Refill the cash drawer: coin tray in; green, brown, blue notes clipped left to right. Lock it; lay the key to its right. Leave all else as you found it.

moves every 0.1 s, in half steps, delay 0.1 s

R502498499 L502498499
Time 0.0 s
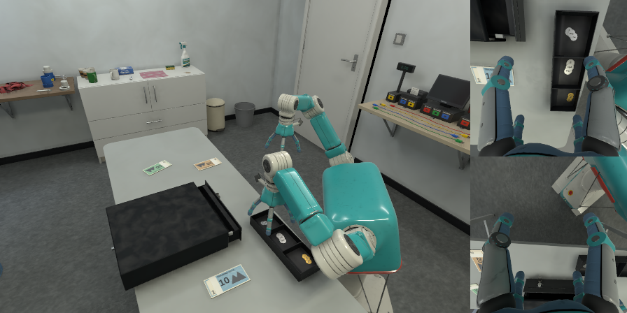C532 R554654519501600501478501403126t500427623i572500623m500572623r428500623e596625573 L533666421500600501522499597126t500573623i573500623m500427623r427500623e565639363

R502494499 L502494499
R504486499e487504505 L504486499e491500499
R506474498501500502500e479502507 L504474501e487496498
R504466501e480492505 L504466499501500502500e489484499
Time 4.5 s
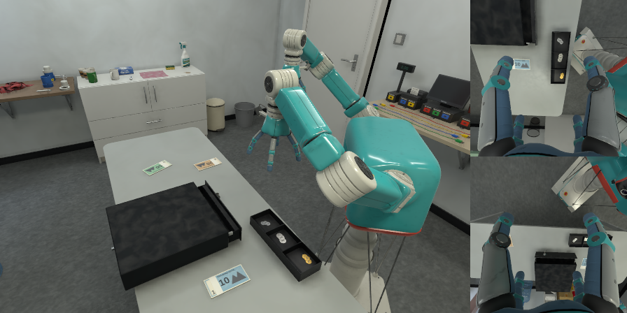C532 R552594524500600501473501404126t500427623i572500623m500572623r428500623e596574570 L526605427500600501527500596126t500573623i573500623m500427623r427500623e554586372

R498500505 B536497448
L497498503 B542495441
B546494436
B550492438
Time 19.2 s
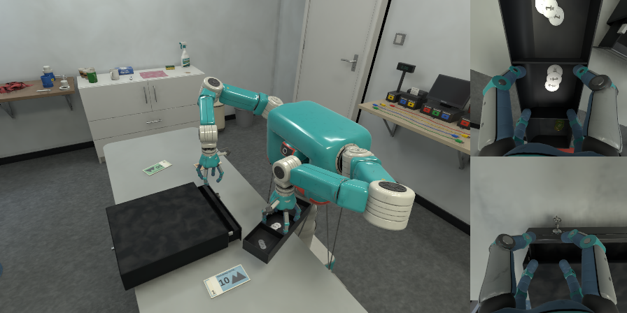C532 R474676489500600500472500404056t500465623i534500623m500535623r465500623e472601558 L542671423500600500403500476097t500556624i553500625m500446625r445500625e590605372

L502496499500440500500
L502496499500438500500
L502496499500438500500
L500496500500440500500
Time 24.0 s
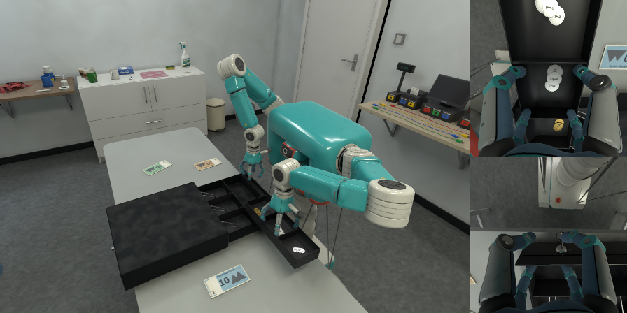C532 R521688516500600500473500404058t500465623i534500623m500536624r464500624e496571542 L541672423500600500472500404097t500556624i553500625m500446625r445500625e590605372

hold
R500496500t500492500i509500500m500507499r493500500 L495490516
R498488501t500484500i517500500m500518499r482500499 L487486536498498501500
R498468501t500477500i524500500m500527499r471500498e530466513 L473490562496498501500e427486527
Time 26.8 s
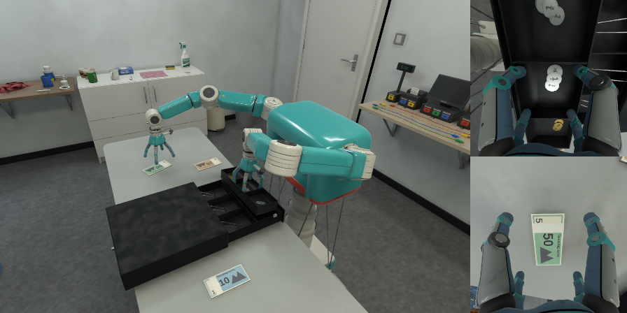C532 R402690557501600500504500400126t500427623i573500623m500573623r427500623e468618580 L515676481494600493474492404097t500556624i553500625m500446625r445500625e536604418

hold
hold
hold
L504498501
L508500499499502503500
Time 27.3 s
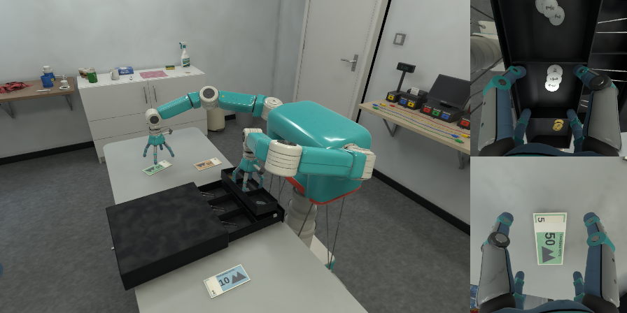C532 R402690557501600500504500400126t500427623i573500623m500573623r427500623e468618580 L515676481494600493474492404097t500556624i553500625m500446625r445500625e536604418

L512502498
L512502498499502504500
L508504499499500503500
L504504501
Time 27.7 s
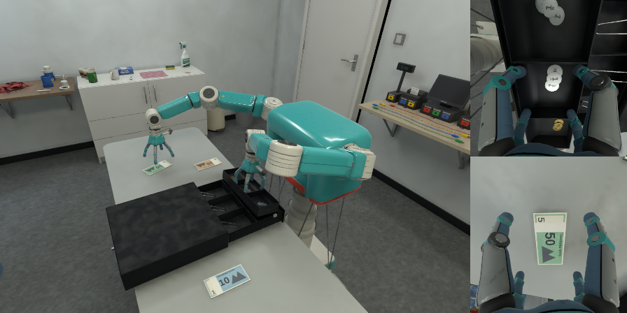C532 R402690557500600500504500400126t500427623i573500623m500573623r427500623e468618580 L517678480492599492473491404097t500556624i553500625m500446625r445500625e536604418

L503504501
L503504501
L503504503
L503500508
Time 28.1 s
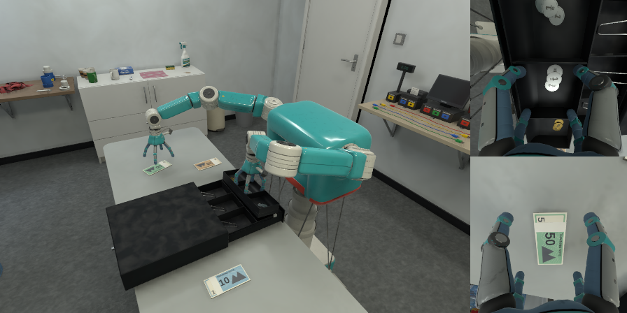C532 R401690557500600500504500400126t500427623i573500623m500573623r427500623e468618580 L517679481492599492473491404097t500556624i553500625m500446625r445500625e536605418

L503498509
L503496509
L502500506502500499500
L500504500507500496500
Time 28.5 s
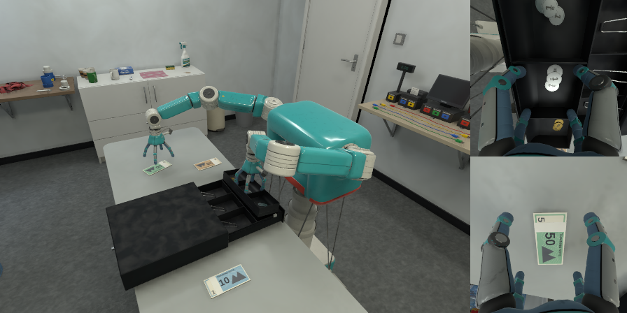C532 R402689557500600500504500400126t500427623i573500623m500573623r427500623e468618580 L518679482493599493473491404097t500556624i553500625m500446625r445500625e535605419

L499508498509502495500
L499508498508502493500
L499508498508502493500
L497508497510502492500
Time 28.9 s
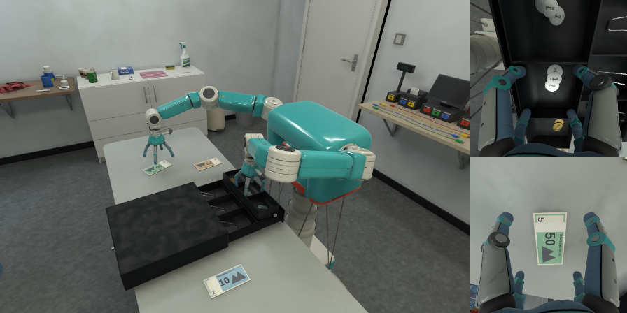C532 R401690557501600500504500400126t500427623i573500623m500573623r427500623e468618580 L517682481498600500473499404097t500556624i553500625m500446625r445500625e536609415

L499508498506502494500
L500508500503502497500
L501508502
L503508501
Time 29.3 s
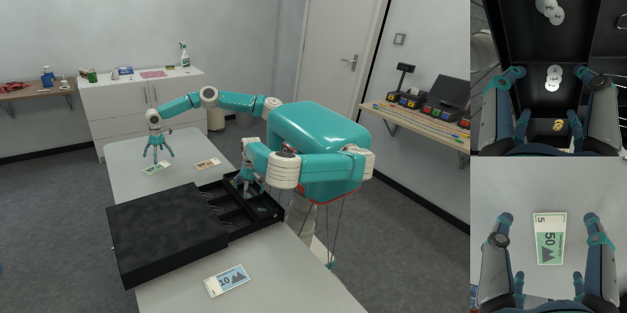C532 R402690557500600500504500400126t500427623i573500623m500573623r427500623e468618580 L517684481500600503473503404097t500556624i553500625m500446625r445500625e536611413

L503510501
L503510501
L503508501
L502506499
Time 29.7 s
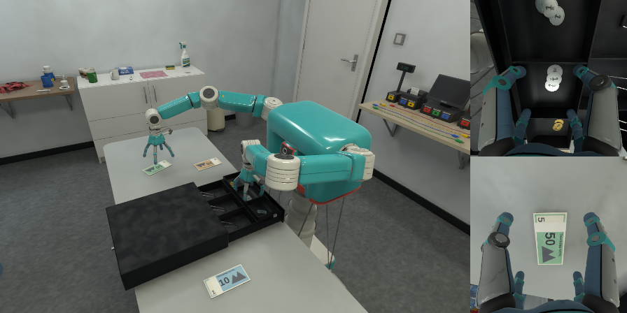C532 R401690557501600500504500400126t500427623i573500623m500573623r427500623e468618580 L517687481500600503473503404097t500556624i553500625m500446625r445500625e536613413

L502508499
L502508499
L503508501
L503508501
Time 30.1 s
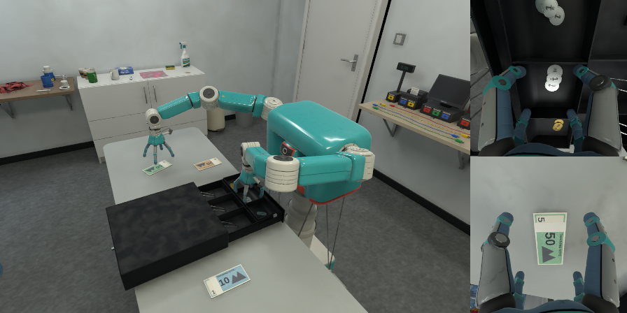C532 R401690557501600500504500400126t500427623i573500623m500573623r427500623e468618580 L517689481500600503473503404097t500556624i553500625m500446625r445500625e535614414

L503508501
L503506501
L503502501
L503502501
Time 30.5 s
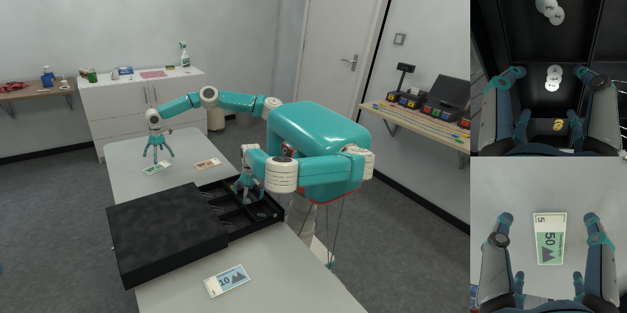C532 R401690557501600500504500400126t500427623i573500623m500573623r427500623e468618580 L517691481501600502473502404097t500556624i553500625m500446625r445500625e535615414

L502502499
hold
hold
Lt500499499i497500498m500503498r503500498
Lt500491499i493500499m500508499r507500499
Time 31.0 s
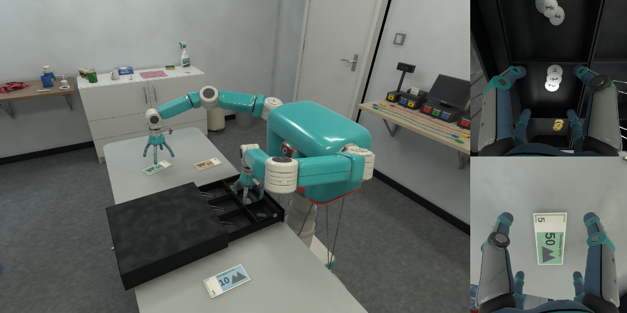C532 R401690557501600500504500400126t500427623i573500623m500573623r427500623e468618580 L517691481501600503473503404096t500556624i553500624m500446624r445500624e535616414

Lt500490499i491500499m500509499r509500499
L501494502t500490500i496500500m500504500r510500500
L501472502t500493500i495500500m500505500r504500500
L499448496498506501500t500499500i499500500m500501500r501500500
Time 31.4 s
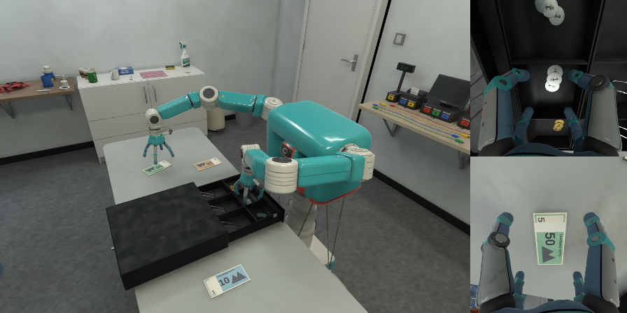C532 R401690557501600500504500400126t500427623i573500623m500573623r427500623e468618580 L517689481500600503472503404078t500545623i546500623m500454623r455500623e535615414

L494444477494530506500t500502500i493500499m500507499r505500499
L488452458487556513500t500499500i498500500m500502500r503500500
L481472445484574514500t500496500i496500500m500504500r504500500
L480488441479580513500t500497500i501500500m500499500r500500501
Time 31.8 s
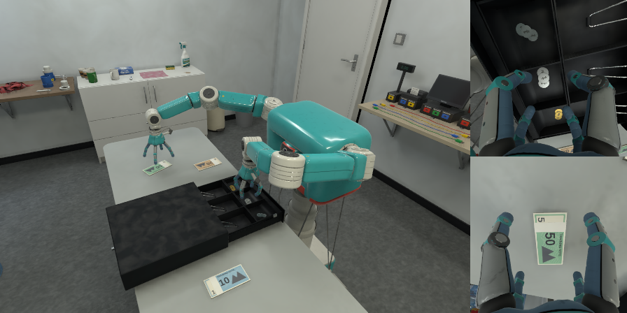C532 R402689557500600500504500400126t500427623i573500623m500573623r427500623e468618580 L514680473492600496440492420073t500544623i542500623m500458623r458500623e539608409

L481498439477582512500r499500500
L481498439474584511500m500499500r499500500
L479498438472584510500e524482473
L479498438469580509500
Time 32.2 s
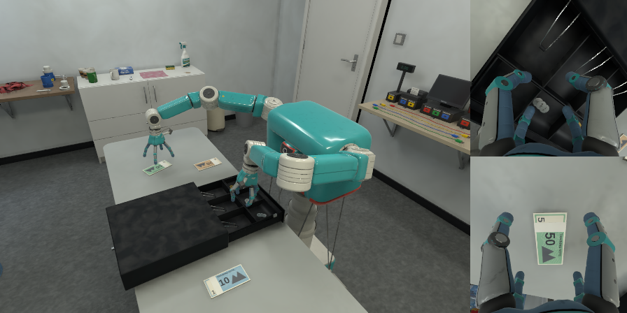C532 R402690557501600500504500400126t500427623i573500623m500573623r427500623e468618580 L509680459478597487407475472072t500543623i543500623m500457623r457500623e544605403

L480498437468576507500
L481498439470568504500
L482504447476550504500
L486508460486530503500
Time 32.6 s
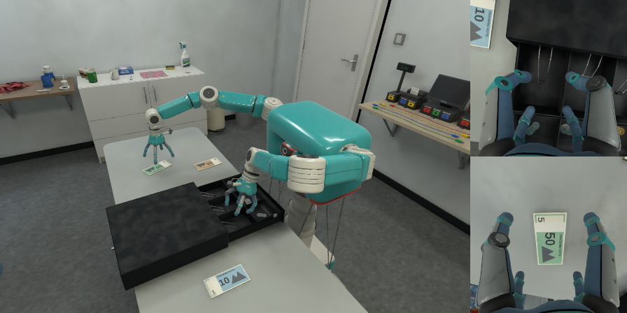C532 R402689557500600500504500400126t500427623i573500623m500573623r427500623e468618580 L504681445465592480408471527072t500543623i543500623m500457623r457500623e549603397

L495506479494514500500
hold
hold
hold
hold
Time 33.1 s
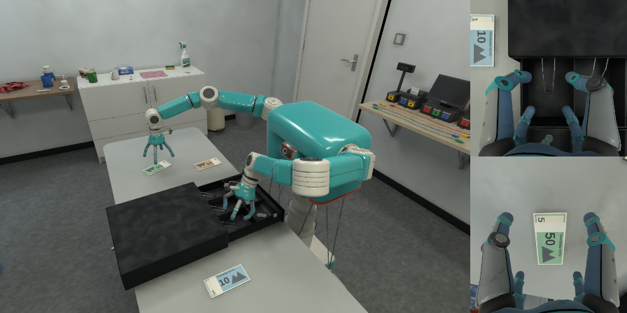C532 R401690557500600500504500400126t500427623i573500623m500573623r427500623e468618580 L503682443465591480409471530072t500543623i543500623m500457623r457500623e551604395

R502504499t500506500i495500500m500494500r505500500
R504514501
R504528501499498503500t500505500i496500500m500495500r504500500
R504540501t500504500i496500500m500495500r504500500
R506546500500498500500i496500500m500495500r504500500
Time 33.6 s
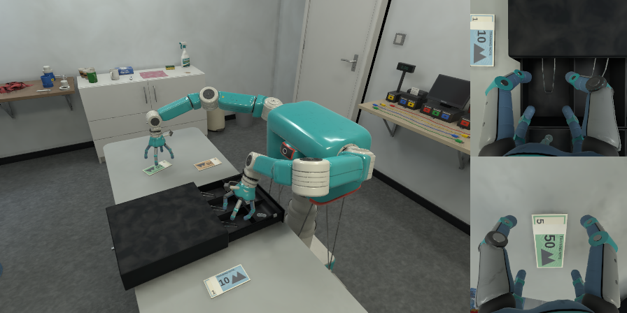C532 R402696557499600500505500400119t500434623i567500624m500566623r433500624e468621581 L503682444465591480409471530072t500543623i543500623m500457623r457500623e550604395

R504544499t500503500i496500500m500495500r504500500
R502536499t500503500i496500500m500496500r503500500
R503526501t500503500i496500500m500496500r503500500
R503514501t500503500i496500500m500495500r503500500
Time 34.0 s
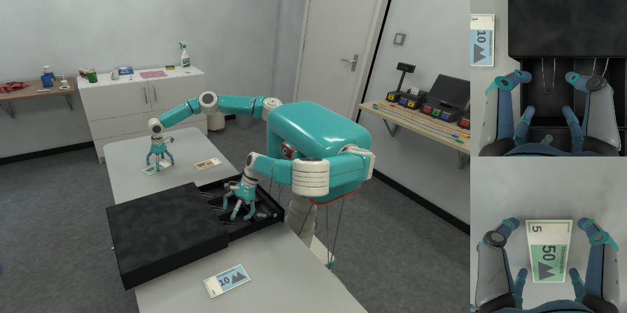C532 R403704557500600500505500400109t500438623i562500623m500560623r438500624e468626579 L503682444465591480409471530072t500543623i543500623m500457623r457500623e550604395

Rt500503500i496500500m500495500r503500500
Rt500504500i495500500m500495500r503500499 L500498500
Rt500504500m500495500r503500499
R503500501t500505500i494500500m500495500r504500500
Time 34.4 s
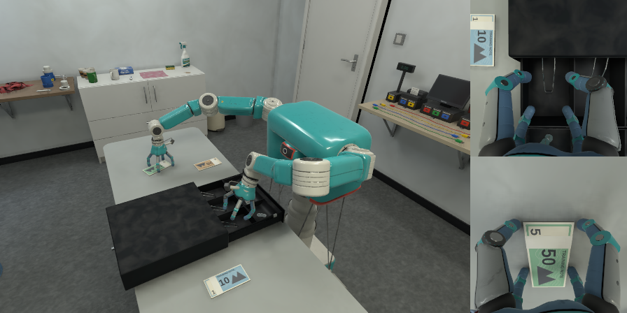C532 R403704557500600500505500400101t500440623i561500623m500554623r442500623e467627579 L503682443465591480409471530072t500543623i543500623m500457623r457500623e550604395

Ri494500500m500495500r505500500
R501498502t500504500i493500500m500499500r501500500
Rt500504501i493500501m500501500
Rt500504500i493500501
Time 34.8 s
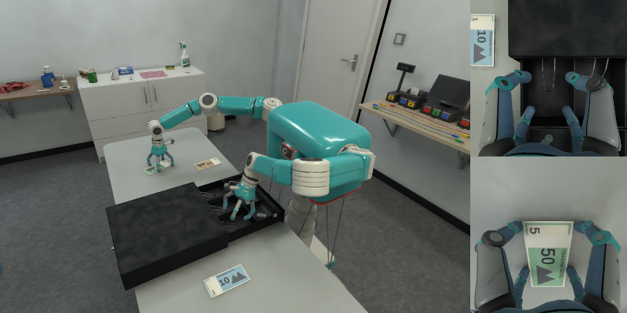C532 R403704557500600500505500400097t500444623i556500622m500554623r443500623e468626579 L503682443465591480409471530072t500543623i543500623m500457623r457500623e550604395

Rt500499500i493500501
R500500500t500506501i488500501m500489501r511500501
Ri489500501
Rt500507501m500490500
R501500502t500506500i490500500
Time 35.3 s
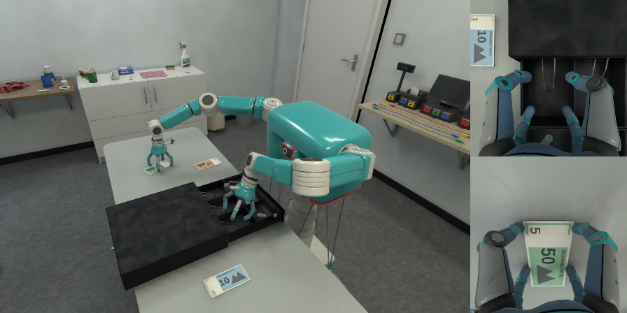C532 R403704557500600500505500400092t500445624i553500623m500551624r446500623e468626579 L503682443465591480409471530072t500543623i543500623m500457623r457500623e550604395

hold
R503500501t500507500i489500500m500491500r510500500
hold
Rt500507500i489500500m500490500r510500500
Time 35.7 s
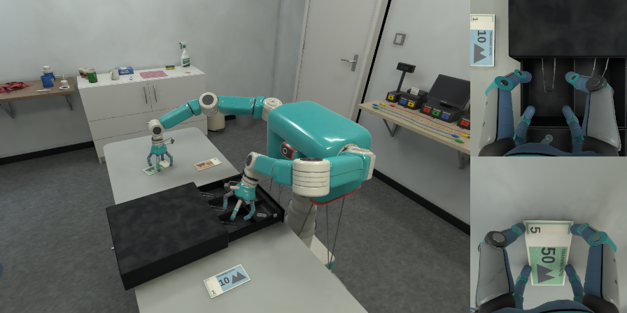C532 R403704557500600500505500400088t500448623i550500623m500549623r448500624e468626580 L503682443465591480409471530072t500543623i543500623m500457623r457500623e550604395

R501500502t500508500i488500500m500488499r512500500
Rt500509500i486500499m500487499r513500499
Rt500509500i485500499m500485499r515500499
Rt500509500i483500499m500484499r517500499
Rt500509500i482500499m500482498r518500499
Rt500510499i480500498m500481497r520500498 Lt500495500i492500500m500505500r505500500
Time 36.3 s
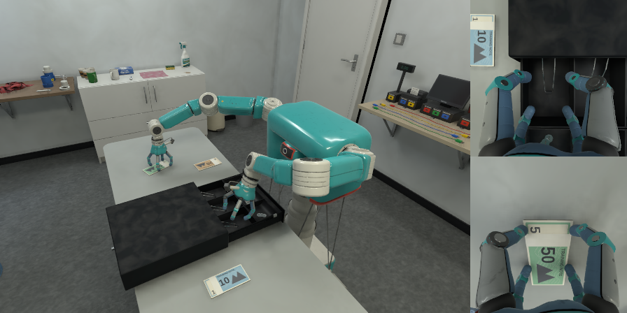C532 R403704557500600500505500400085t500451623i549500623m500549624r448500624e468626579 L503682443465591480409471530072t500542623i543500623m500457623r457500623e550604395

R503498501t500511499i479500498m500479497r521500498 L501500502i490500500
R503496501t500512499i477500497m500478497r523500498 L499504503t500495500i495500500m500505500r505500500
R501494502t500513499i476500497m500476496r524500497 L497510499t500495500i495500500m500505500r505500500
R501488502t500515499i474500496m500475496r526500497 L494516496t500495500m500505500r505500500
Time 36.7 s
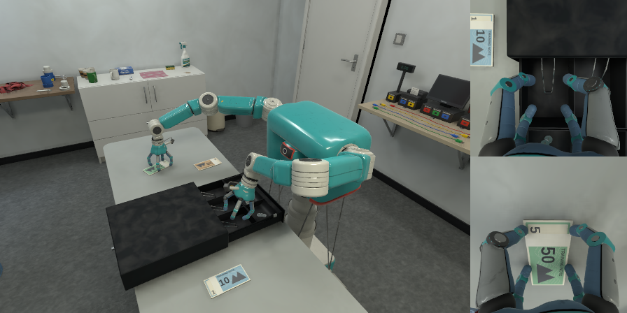C532 R403703557500600500505500400085t500451623i549500623m500549624r448500624e468626580 L503683443465591480409472530061t500537623i535500623m500463623r462500623e550605395

R500480500t500516498i473500495m500473495r527500496 L492524494t500499500i499500500m500501500r502500500e492514503
R502470499t500517498i472500495m500472495r529500496 L490530495t500495499i493500499m500507499r507500499e491518503
R503464501t500518498i470500494m500470494r530500495 L487534494t500498500i499500500m500502500r502500500e491520503
R503468501 L487532492t500496499i495500499m500505499r506500499e491522503
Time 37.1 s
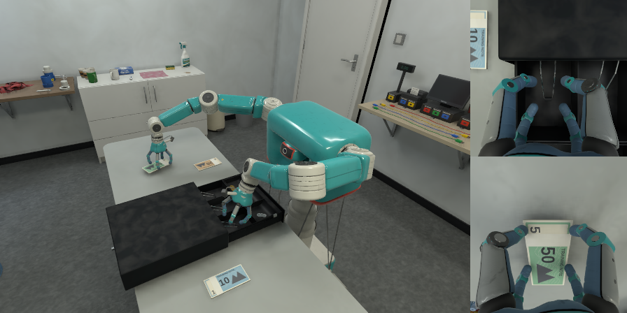C532 R403698557500600500505500400084t500451623i549500623m500549624r448500624e468623581 L500690442465592480409472530051t500532623i531500623m500468623r468500623e548608396

L490526495t500501500i502500500m500499500r499500500e494520500
L492518496m500499500r499500500e496516499
R503498501 L497514497
L497506499
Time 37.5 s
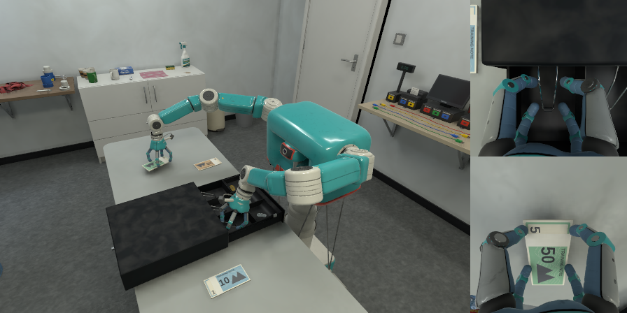C532 R403697557500600500505500400084t500451623i549500623m500549624r448500624e468621581 L498695441465592480409472530052t500533623i532500623m500467623r468500623e547612396

hold
hold
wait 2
Re501514508
hold
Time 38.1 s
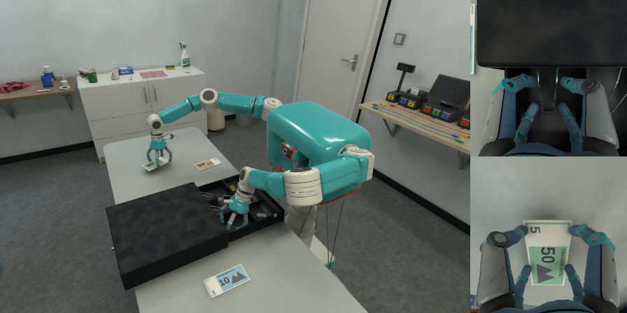C532 R403697557500600500505500400084t500451623i549500623m500549624r448500624e468622582 L498695441465592480409471530052t500533623i532500623m500467623r468500623e547612396

Re500524513
R500496500e502526512
Re502526512
Re503522509
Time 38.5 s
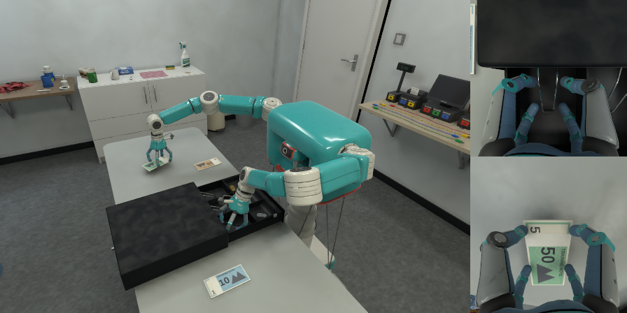C532 R403697557500600500505500400084t500451623i549500623m500549624r448500624e468627584 L498695441465592480409472530052t500533623i532500623m500467623r468500623e547612396

Re503522508
Re504526507
R504496499 Lt500497500i498500500m500503500r503500500
R520490489e505508521 L500498500t500489500i489500500m500511500r511500500
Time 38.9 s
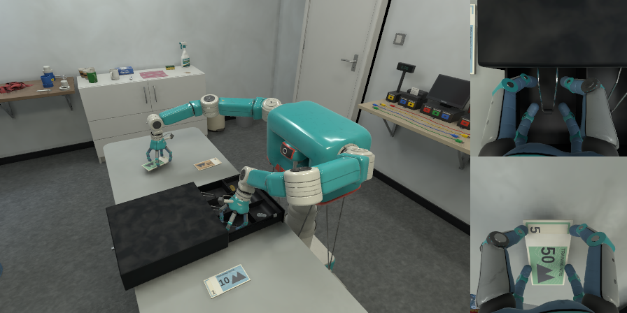C532 R403697557500600500505500400084t500451623i549500623m500549624r448500624e469632586 L498695441465592480409471530052t500533623i532500623m500467623r468500623e547612396

R542484475500502500500 L500500500t500488500r512500500
R570476457500506500500 Lt500489500i489500500m500511500r512500500
R592468443501508497500 Lt500498499i497500499m500504499r504500499
R606466434501508496500 Lt500499499i497500498m500505498r503500498
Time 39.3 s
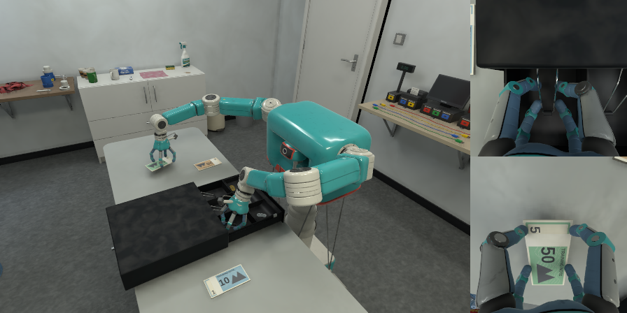C532 R413693550500600500502500400084t500451623i549500623m500549624r448500624e471629595 L498696441465592480409472530030t500521623i522500623m500477623r479500623e547612396

R607466431501508496500 Lm500502498
R607466431501508496500e501478504 L503496501501500497500t500496499i495500499m500505499r504500499
R607464431501508497500e497478492 L503492501504500492500
R610464433501510497500e497482484 L504486501509500482500
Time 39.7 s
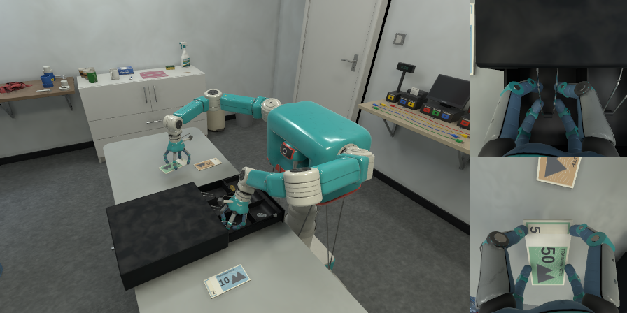C532 R438686533502600502495502400084t500451623i549500623m500549624r448500624e472625596 L498696441467593482408474530025t500519622i519500622m500481622r482500622e547613396

R608466433501510496500e493484473 L504478501516500471500
R606466434501508496500 L504476501519500464500
R607472431502508495500 L504478501524500458500r501500500
R607476429501510497500e486506446 L502472499524500458500t500498500
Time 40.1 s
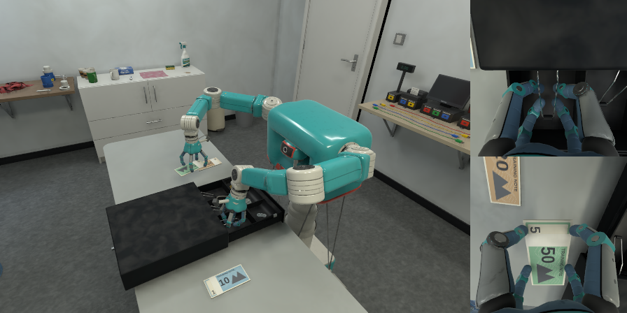C532 R461679519504600503489503401084t500451623i549500623m500549624r448500624e470622589 L499691441492599495404493528023t500519622i518500622m500483622r484500622e548611395

R610488433501510497500 L501472502522500461500
R610496433503510497500 L501476502520500466500m500501500
R607498429501508497500 L500478500515500476500t500497499i498500500m500502500r501500500
R609504431501508496500 L503488501508500487500
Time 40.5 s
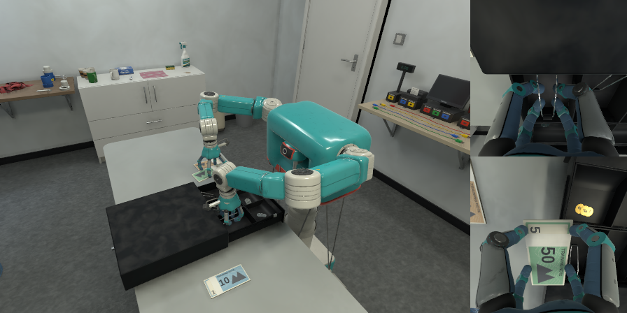C532 R481678505505600504483504402084t500451623i549500623m500549624r448500624e467624573 L499687441514599508405512528022t500518622i518500622m500483622r484500622e546615396

R609506431501508496500 L503494501
R609506431501508497500 Li497500499r501500499
R609504431502506499500 L502496499500500500500m500502499
R607504431502506499500e530500390 Lm500501499
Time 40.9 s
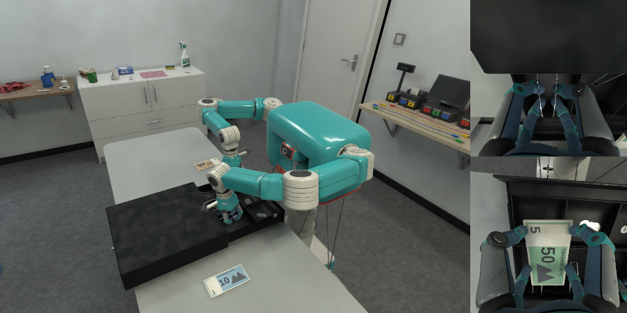C532 R504680490507600504478506403084t500451623i549500623m500549624r448500624e470626550 L499686441518598510405515529020t500517622i517500622m500484622r485500621e546615396

R607504429501506497500e539500391 Lr501500500
R597508426499506498500
R581512423499504498500
R557516419 Li499500500
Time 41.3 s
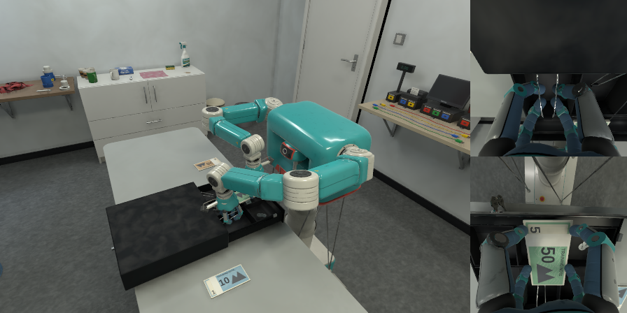C532 R527682472508600505473507404084t500451623i549500623m500549624r448500624e479627527 L499686441518598510405515529019t500517622i516500622m500485621r486500621e546615396

R533520417
R497518431
R467514448
R456510464
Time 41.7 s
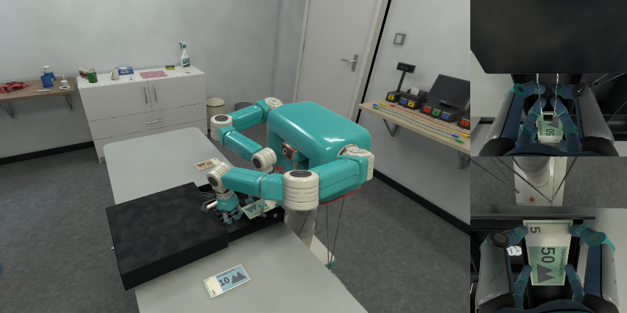C532 R529686458509599505473507404084t500451623i549500623m500549624r448500624e487629517 L499686441518598510405515529019t500517622i516500622m500485621r486500621e546615396

R457506474
R474500486
hold
Li498500499
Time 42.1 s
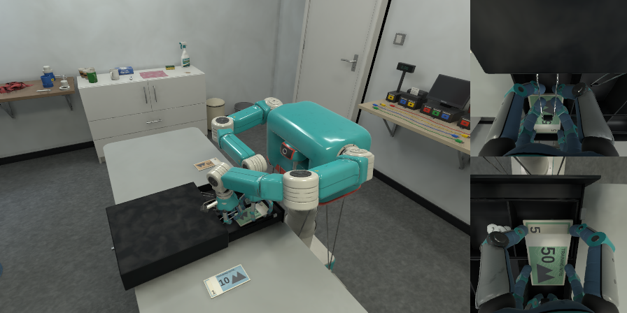C532 R522688453509599505473507404084t500451623i549500623m500549624r448500624e488630517 L499686441518598510405515529019t500517622i516500622m500485621r486500621e546615396

hold
hold
R498494501 L501498502t500499500i499500500
R496490501 Lt500499500i500500501
R494490502 L503492501t500502500i502500500m500499500r498500500
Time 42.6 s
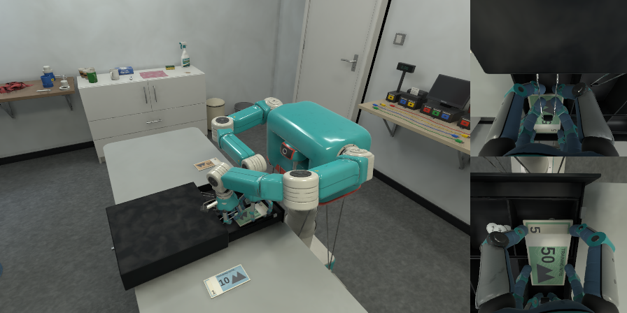C532 R522687453509600505473507404084t500451623i549500623m500549624r448500624e487630517 L499687441518598510405515529019t500517622i516500622m500485621r486500621e546616396

R494490502 L502482499t500503500i503500500m500497500r497500500
R496490501 L502466493t500504500i504500500m500496500r495500500
R499492503 L506456481t500507500i508500500m500491501r491500501
L520458453t500512499i514500500m500486501r485500501
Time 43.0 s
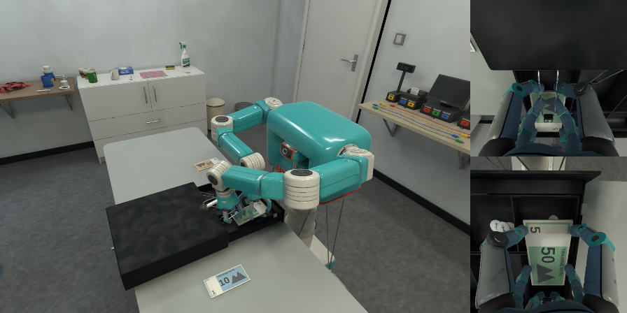C532 R520686454509599505473507404084t500451623i549500623m500549624r448500624e487629518 L500682440519598510405515529034t500527624i522500623m500480621r477500623e547613395

R499496498 L536458420t500509499i515500500m500485502r488500500
R490500489502500499500 L553474395i509500500m500491501r496500498
R475502481503500497500 L557486394t500501500i502500500r502500499e578488439
R461504479502500495500 L555492403496500506500t500498500r502500500e583484446
